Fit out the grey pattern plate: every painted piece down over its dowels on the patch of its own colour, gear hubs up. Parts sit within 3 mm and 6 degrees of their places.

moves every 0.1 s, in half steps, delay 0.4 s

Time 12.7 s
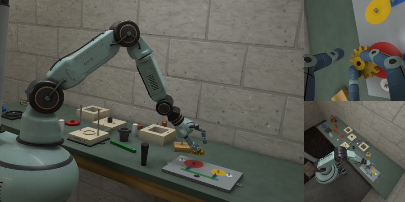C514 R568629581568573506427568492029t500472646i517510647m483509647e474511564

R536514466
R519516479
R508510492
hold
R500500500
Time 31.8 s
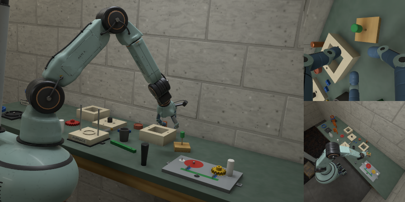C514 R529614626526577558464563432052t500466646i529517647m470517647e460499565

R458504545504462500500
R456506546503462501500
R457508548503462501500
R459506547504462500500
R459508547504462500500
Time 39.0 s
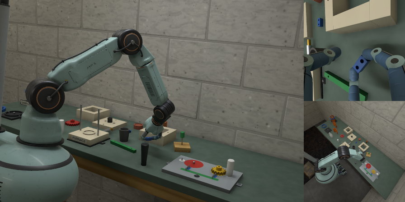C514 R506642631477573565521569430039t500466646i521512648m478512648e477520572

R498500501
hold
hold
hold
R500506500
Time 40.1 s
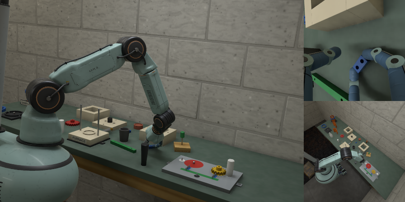C514 R506647630478573565521568430039t500466646i521512648m478512648e479525573

hold
Ri498500499m502500499
R498500501499500503500i499500500m501500500
R498498501t500499500i501501500m499501500
R500498500t500496500i503502500m497502500
R500498500t500494500i505503500m495503500
R500496500t500495500i511507499m489506499
R500496500t500499500i509505499m492505499
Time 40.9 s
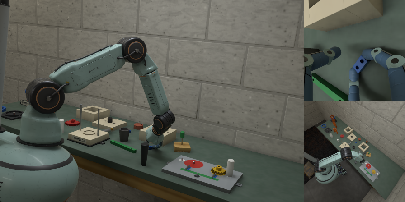C514 R506648630477573564520568430040t500466646i522512648m478512648e480525573

R500494500t500503500i506504499
R501488497t500503500
R503482492i500501500
R505474485
R507466480m501500500
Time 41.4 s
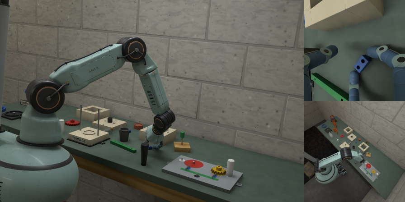C514 R506647630477573564520568430058t500462647i532518647m468518647e479525573

R509460475
R512458471
R512460471
R510466472
R506480482
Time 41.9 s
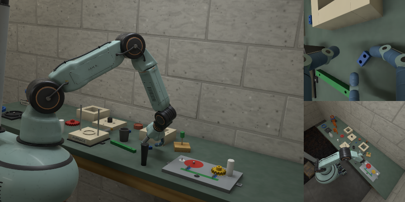C514 R507640627477573564520568430058t500463647i532519647m468518647e477519569

hold
hold
hold
R507484506495508498500t500506500i495497500m505497500
R513468512488516496500t500503499i496498499m504498499
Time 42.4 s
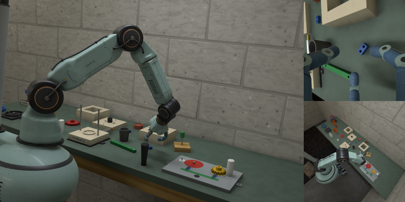C514 R510632621477573564520568430058t500463647i532519647m468518647e476514565

R512464514482524494500t500513496i484490494m516490494
R510470513481530495500t500504500i496497500m504497500
R507476512481532497500i498499501m502499501
R505478513481534497500t500500502i501501503m499501503
R503478514485534495500t500504499i495497498m506497498
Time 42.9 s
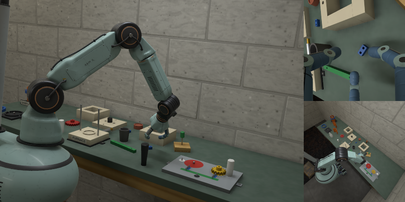C514 R512628622483577562516564424049t500467646i528517646m472516646e471508565

R500478515487536495500t500517494i479488490m521488490
R495482515489536494500t500505499i494496498m506497498
R493486514491536495500t500510496i487493494m512493494
R486490514493536494500t500491504i512507506m488507506
R482498514496538495500
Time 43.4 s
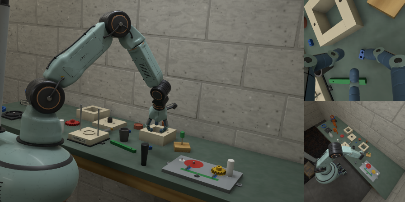C514 R514621626506587549489549414024t500478644i517510643m484509643e460499568

R477504512498538494500
R478510509500538494500t500497501
R478512505501538493500
R477514503501538493500
R477516501503536492500
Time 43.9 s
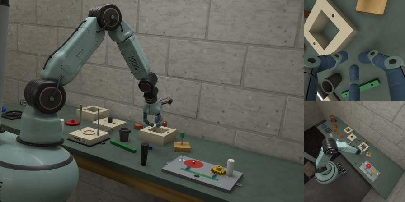C514 R511619629524589540465546418030t500476646i519511646m481511646e451495571

R478518500507534491500
R478518500511534489500
R477516501511534491500
R476518499513534490500
R475522497517532489500
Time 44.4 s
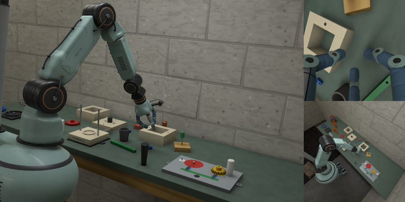C514 R506623630542586530442550436035t500474647i522513647m478513647e445495576

R475526493519530488500
R473528487519530488500
R473530481514522492500
R476528478507512497500
R484518483
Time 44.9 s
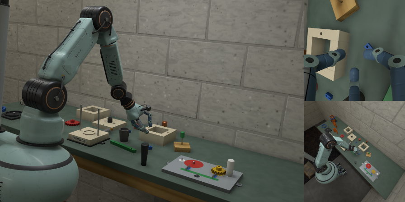C514 R500627629559577525432564463035t500474647i522513647m478513647e442499584

R495508493500502500500
hold
hold
R515518505
R532538510498500501500
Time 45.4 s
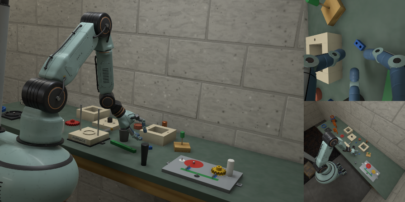C514 R494634625566572523432570478035t500474647i522513647m478513647e441504590

R543550515
R544550517
R535540512
R527528508
R518518506
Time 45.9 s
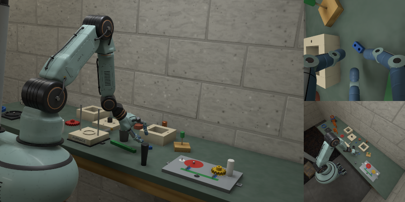C514 R499639626566572522431569478035t500474647i522513647m478513647e446510593

R512514504
hold
hold
hold
Ri491495500m509496501
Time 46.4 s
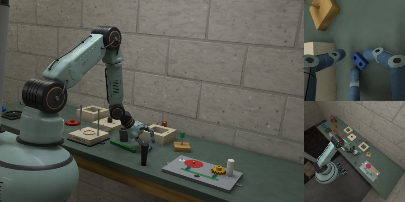C514 R506648629566572522431569478035t500474647i522513647m478513647e452518596

Ri492496501
Rm507497501
hold
Ri497499500m502499500
hold
hold
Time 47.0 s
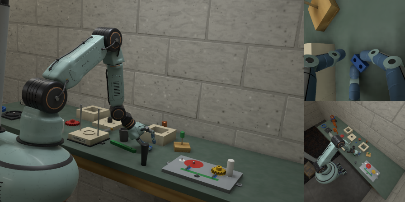C514 R507648629566572522431569477025t500474647i516509648m485509648e452518596

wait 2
R500484500
R500468500
R500460500
R501462502
R500476500
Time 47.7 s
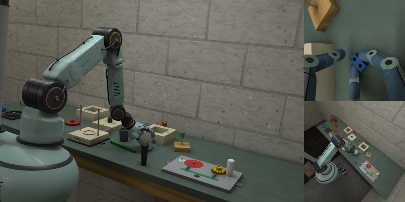C514 R507647629566572522431569477024t500474647i515508648m485509649e452517596

hold
hold
hold
R529490492497504499500
R560480484496506500500
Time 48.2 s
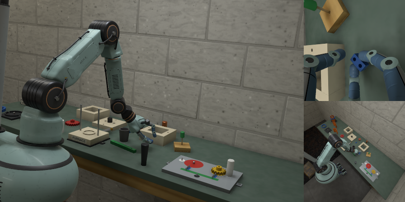C514 R507640629566572522431569477024t500474647i515508648m485509649e449511592

R576470473489500505500
R574464463482494509500
R567462457483490511500
R562464455486486512500
R561462449489480515500
R561462443493474516500
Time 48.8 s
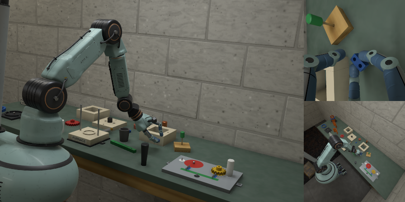C514 R519635624564575517430566474024t500474647i515508648m485508649e454507585

R563462437498468512500
R560466434502466510500
R554470432503464507500
R549476430506464504500
R545486430511466500500
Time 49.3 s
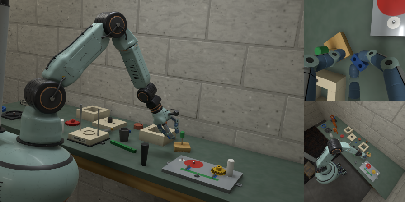C514 R536625611551584520428554455024t500474647i515508648m485508649e460501570

R539494432514470497500
R531506433514474492500
R524520432515478489500
R514540434516480487500
R502560436516482487500
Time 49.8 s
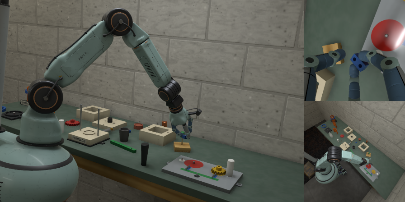C514 R550619591537583542446556437024t500474647i515508648m485508649e469501554

R492570449513488490500
R486568465507492497500
R483556481503496503500
R487540490500500504500
R493522494
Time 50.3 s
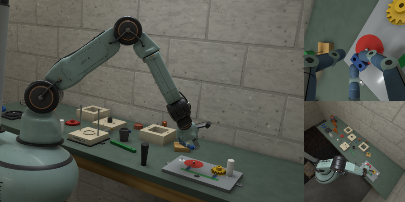C514 R553630574537572559463569438024t500474647i515508648m485508649e481511542

hold
hold
hold
R498504501503500501500
R498506501
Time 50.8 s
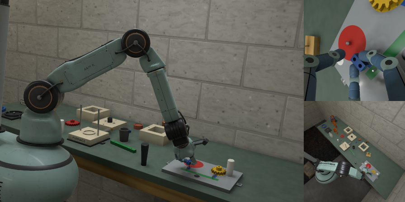C514 R550639571535572560462569439024t500474647i515508648m485508649e486517540

R498508501
R500510500
R500510500
R500510500
R500510500
R500512500
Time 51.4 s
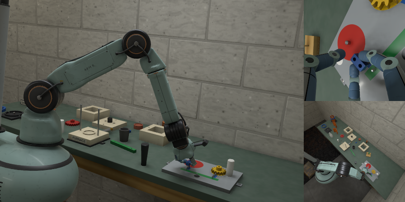C514 R550640572534572561462570439024t500474647i515508648m485508649e487518539

R500512500
R500510500
R500506500
hold
hold
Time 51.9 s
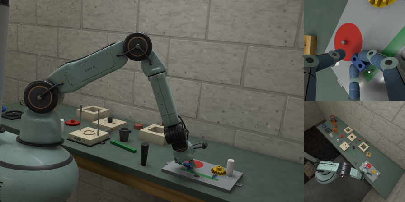C514 R550643571535572561462570439024t500474647i515508648m485508649e488521539

R501498502
R501496502i499500500m501500500
R501496502t500499500i501501500m499501500
R501496502t500496500i503501500m497501500
R501496502t500494500i505502500m495502500
R501492502t500498500i508505499m491505499
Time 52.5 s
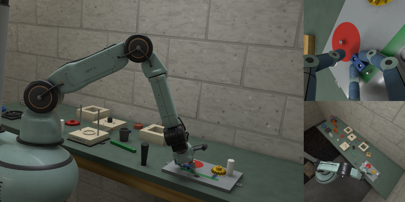C514 R550644572535572561462570439024t500474647i515508648m485508649e488521539

R501480502499500498500t500503500i506504499m494504499
R501466508t500505500i503502499m497503499
R500448532498496496500m499501499
R496438560497492499500i500500499m500500499
R483442579493492505500
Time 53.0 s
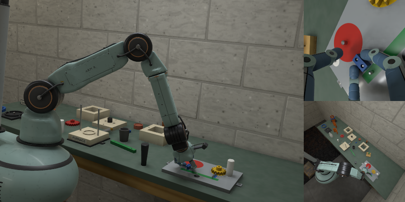C514 R550642572535572561462570439036t500470647i521512648m479512648e487519540

R469454586489496511500
R457464589486498514500
R450472590485500515500
R444476590483504511500
R440482590482506509500
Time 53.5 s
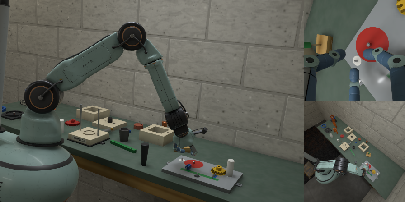C514 R548629586531574559464567435036t500474647i522513647m478513647e477508549

R438486586483508507500
R438490586486510502500
R437492584490512497500
R435494585494512496500
R433496584500512494500
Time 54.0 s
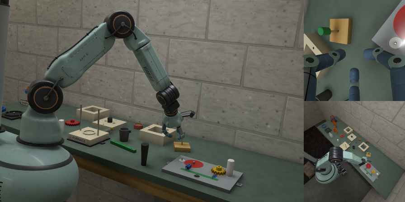C514 R531622612524586545455551427036t500474647i523513646m478513647e464500563

R430500583504512494500
R431502580506512493500
R431504580506510493500
R429506579508508492500
R427506580510508492500
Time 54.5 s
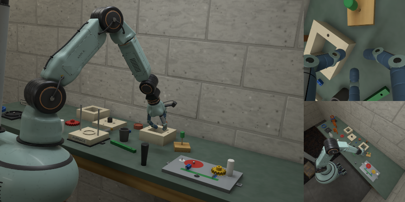C514 R515621633532587538450549429036t500474647i523513646m478513647e451498575

R428510577512506493500
R428512577513504495500
R427514575514502497500
R426520572514498497500
R427526565510494498500
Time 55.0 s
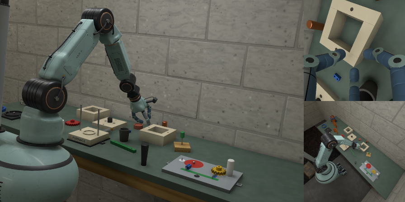C514 R494623656542581541448558438036t500474647i523513646m478513647e441500586

R428530558507492501500
R442534539502492504500
R458532519499492503500
R479520507
hold
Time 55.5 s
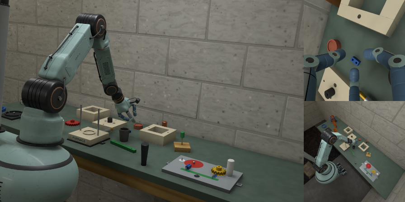C514 R475629674543576549450565443036t500474647i523513646m478513647e433507597

hold
hold
hold
R511520511498496501500
R522540521498492501500
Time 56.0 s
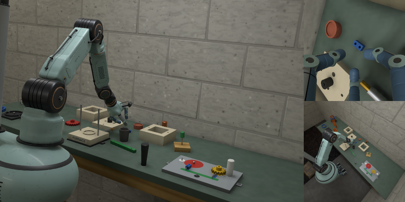C514 R469633677540577550451564441036t500474647i523513646m478513647e431510601

R527550530498492501500
R526550532500492500500
R520542527
R513530521
R508520514
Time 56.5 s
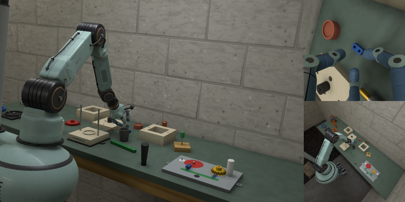C514 R473640681538577551454563438036t500474647i523513646m478513647e435517604

R506514510
R504508505
hold
hold
Ri492496501m507496500
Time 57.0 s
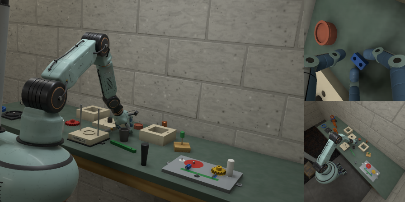C514 R476648686537577552455563437036t500474647i523513646m478513647e438526609

Rm509496501
Ri491497501
Ri492496500
Ri496498499
Ri496497497m503499500
Ri496498496
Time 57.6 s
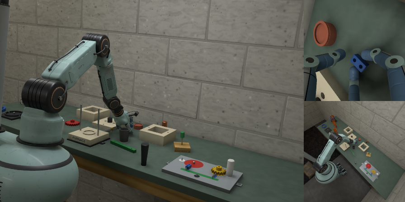C514 R476649686537577552455564437026t500474647i517510647m484509647e438526609

Ri497499496
Ri497500496
Ri497502498
Ri497503500
hold
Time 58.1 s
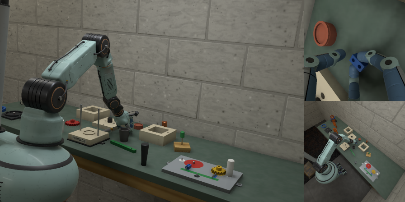C514 R476649686537577552455564437023t500474647i513506646m484508649e438526609

R500496500
R500484500
R500470500
R500460500
R500460500
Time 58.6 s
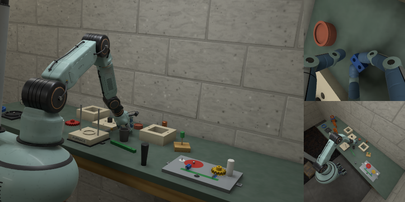C514 R476649686537577552455564437024t500474647i513509646m484508649e438526609

R500476500
hold
hold
R510472487502502499500
R523446471502504499500
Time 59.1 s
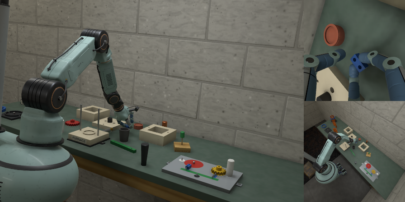C514 R476640686537577552455564437024t500474647i513510646m484508649e437519605

R540438449498504501500
R554448430493502503500
R562458420490500502500
R566468414489498505500
R566476412489498505500
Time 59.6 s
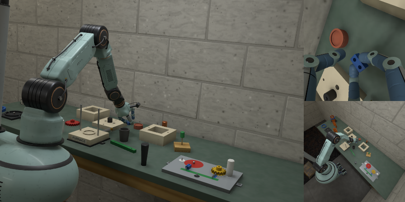C514 R480632682538577552454564439024t500474647i513510646m484508649e438512599

R566480414489498505500
R567484412490498506500
R569486409490496508500
R569492409492494508500
R569492411492494508500
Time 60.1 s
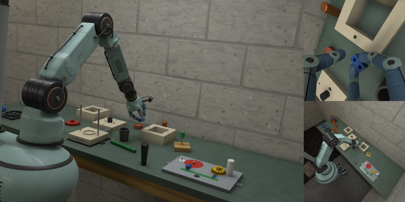C514 R499622658534583545453556432024t500474647i513510646m484508649e445501585

R568494412495494509500
R569496411495494509500
R568498414499494507500
R568500414500492506500
R568500412503492507500
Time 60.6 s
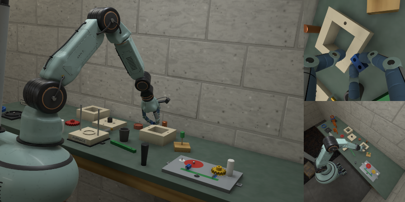C514 R517618634525588540452548426024t500474647i513510646m484508649e454498573

R568502412507492506500
R568506414508492503500
R568508414509492501500
R568510412511492500500
R568512412512492497500
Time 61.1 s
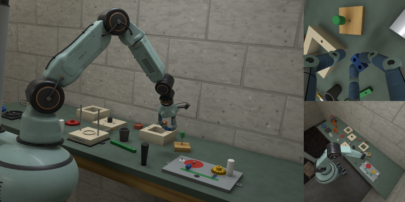C514 R535618610516588544454546424024t500474647i513510646m484508649e466501561

R566514412511492495500
R568518412513494495500
R568524412512494493500
R565528415511494491500
R563534418511496489500
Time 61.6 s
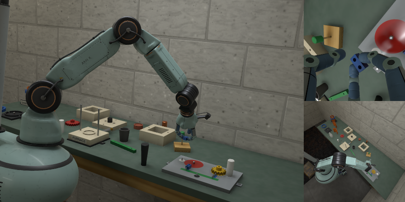C514 R552621589513584553460553425024t500474647i513510646m484508649e479510548

R561542421509498490500
R551550434504502494500
R536554451501506497500
R521546472
R510536487
